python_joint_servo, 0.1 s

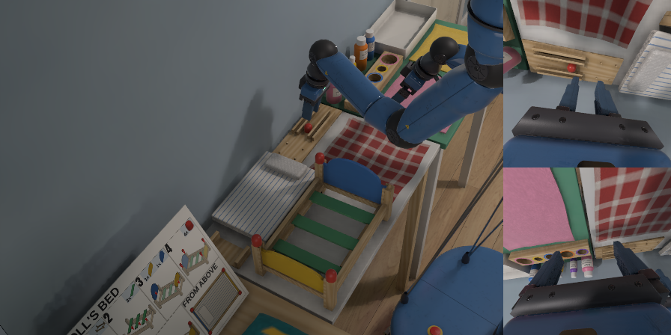R joints -18 -11 118 -4 -78 7, 459 -110 130, 49 9 -87, -18 98 0, 94. L joints -13 25 79 -5 -94 22, 614 115 137, 19 4 -98, -18 98 1, 32. Torso joints 741. Base. Camera -254 1136 1312, 52 -46 -72, -72 -68 -9
right.servo_j([-0.307, -0.188, 2.067, -0.064, -1.360, 0.124])
right.gripper.move(0.094)
left.servo_j([-0.219, 0.439, 1.385, -0.082, -1.649, 0.382])
left.gripper.move(0.032)
torso.move(0.741)
base.move(0.000, 0.000, 0.000)

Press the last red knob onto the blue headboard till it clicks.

left.servo_j([-0.255, 0.547, 1.103, -0.077, -1.480, 0.433])
